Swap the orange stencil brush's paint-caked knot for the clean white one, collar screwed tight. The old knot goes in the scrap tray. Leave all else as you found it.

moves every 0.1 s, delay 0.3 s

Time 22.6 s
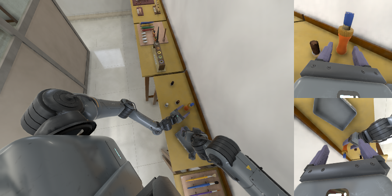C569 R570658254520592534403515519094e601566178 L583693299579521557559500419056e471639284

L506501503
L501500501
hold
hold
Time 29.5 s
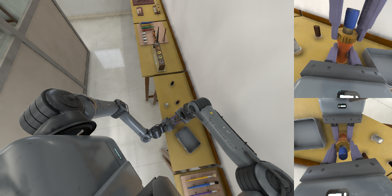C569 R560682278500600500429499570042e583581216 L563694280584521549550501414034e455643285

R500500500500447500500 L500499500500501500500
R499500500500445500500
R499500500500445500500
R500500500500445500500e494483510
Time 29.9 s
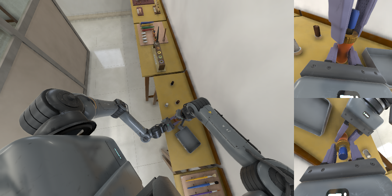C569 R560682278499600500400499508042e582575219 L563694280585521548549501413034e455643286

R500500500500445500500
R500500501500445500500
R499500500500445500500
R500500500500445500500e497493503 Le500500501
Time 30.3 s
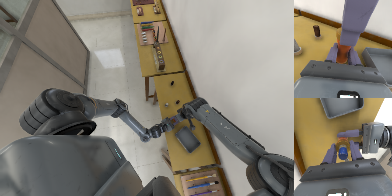C569 R560682278500600499427499432042e580568222 L563694280585521548549501413034e455643286

R500500500500445500500e499499500 L501500500
R500500500500445500500e500500500
R499500500500445501500e501501500
R499500500500445501500e501501499
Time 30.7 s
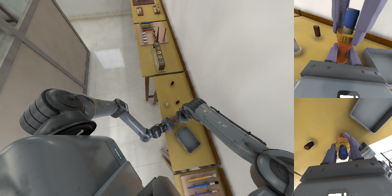C569 R560682278500600499501499400042e578564224 L563694280585521548549500413034e455643286

R500500500500445501500e501500500
R500500500500445500500e500499500 Le500500501
R499500500500445500500e500500500
R499500500500445500500e501500500
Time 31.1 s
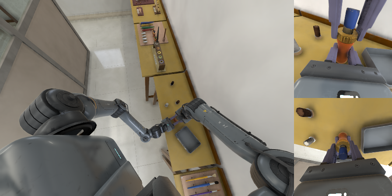C569 R560682278500600500575499434042e578564224 L563694280585521548549501413034e455643286

R500500500500445501500e501499500
R500500500500445501500e501499500
R500500500500445500500e501500500
R499500500500445500500e501501500
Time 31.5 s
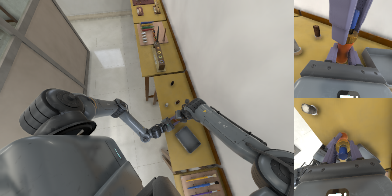C569 R560682278501600500599499511042e578563224 L563694280585521548549501413034e455643286

R500500500499445500500e500500500 Le500499499
R500500500499445500500e500500500 Le500500499
R500500500500445500500
R500500500500445500500
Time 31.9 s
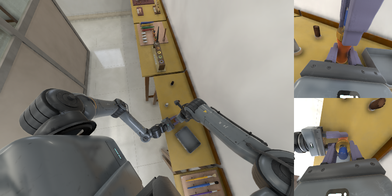C569 R560682278500600500559499581042e578564224 L564694280585521548549500413034e455643286

R500500500500457500500
R500500500500479500500
hold
hold
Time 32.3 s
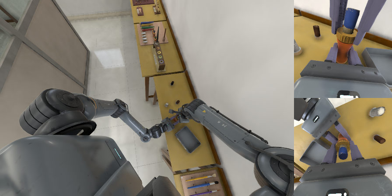C569 R560682278500600501486499599042e576559226 L564694280585521548549501413034e455643286

hold
R500500500500500500510
hold
hold
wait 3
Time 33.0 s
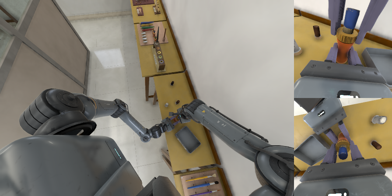C569 R560682278500600501482499598042e576559227 L564694280585521548549501413034e455643286

R500500501500512500500
R500500501500533500500
R500500500500548500500
R500500499500552500500
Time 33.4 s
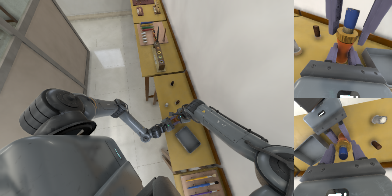C569 R560682278500600501489499599052e576560226 L564694280585521548549501413034e455643286

R500500500500552500500
R501500500500552500500
R501500500500552500500
R500500500500552500500
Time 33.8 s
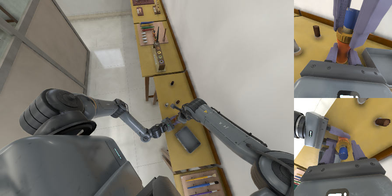C569 R560682278500600500560499580052e580567222 L564694280585521548549501413034e455643286

R500500500500553500500
R500500500500553500500
R500500500500552500500
R500500500500552500500
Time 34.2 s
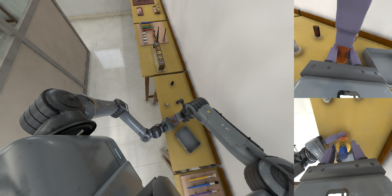C569 R560682278500600500599500513052e582574219 L564694280585521548549501413034e455643286

R500500500500552500500
R500501500500552500500
R500501500500552500500e499512497
R500500500500552500500
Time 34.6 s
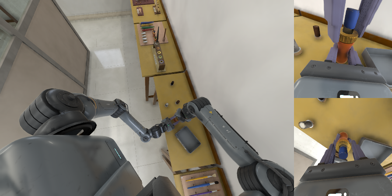C569 R560682278500600500579500439052e583581216 L564694280585521548549501413034e455643286

R500499500500552500500e500505498
R500500500500553500500e500502499
R500500500500553500500e500498501
R500500500500552500500
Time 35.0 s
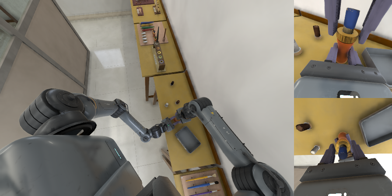C569 R560682278500600500512500401052e583586214 L564694280585521548549501413034e455643286

R499500501500552500500e499501501
R499501500500553500500e500497502
R500499500500552500500e500497502
R500500500500552500500e500501499
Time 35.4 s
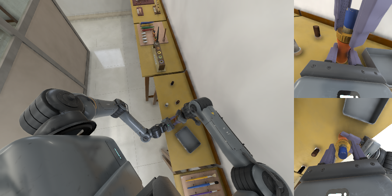C569 R560682278500600500437500422052e582586214 L564694280585521548549501413034e455643286

R500500500500553500500e500501499
R500500500500553501500e501498500
R501500500500552500500
R501500500500552500500e499508498
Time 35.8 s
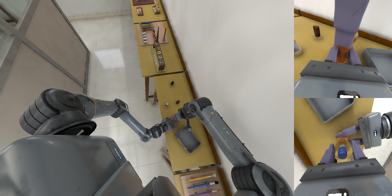C569 R560682278500600500400500491052e582586214 L564694280585521548549501413034e455643286

R499500500500540500500
R500500500500519500500
R500500500500505500500
hold
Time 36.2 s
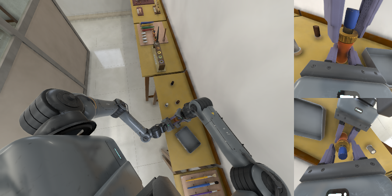C569 R560682278500600500419500559052e582588213 L564694280585521548549501413034e455643286

R500500500500500500487
hold
hold
hold
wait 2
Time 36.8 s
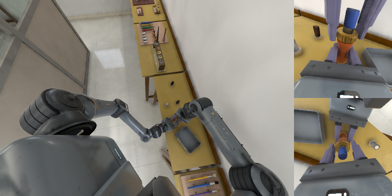C569 R560682278500600500422500563052e582588213 L564694280585521548549501413034e455643286

R500500500500487500490
R500500500500465500490
R500499500500450500490
R500499500500446500500e501483506
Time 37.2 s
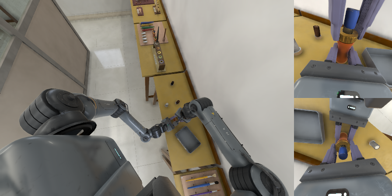C569 R560682278500600500417500556043e582588213 L564694280585521548549501413034e455643286

R499499501500445500500
R499499501500445500500
R499499501500445501500
R499499500500445501500e499482507
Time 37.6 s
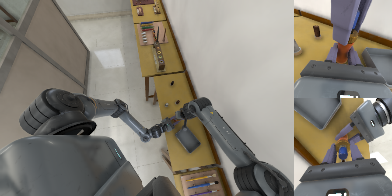C569 R560682278500600500402500481043e583582216 L564694280585521548549501413034e455643286

R500499500500445500500
R499499501500445500500
R499499500500445501500
R499499500500445501500e495480509
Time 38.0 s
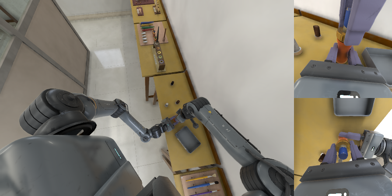C569 R560682278501600500448500415043e582575219 L563694280585521548549500413034e455643286

R499498500500445500500
R499498501500445500500
R499499500499445501500
R499499500499445501500e496492505
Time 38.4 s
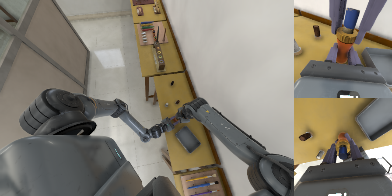C569 R560681278501600500528500404043e580566222 L563694280585521548549500413034e455643286

R499498500500445500500e499498500
R499498500500445500500e502500499
R500499500500445501500e502499499
R500499500499445501500e501499499 Le500499500
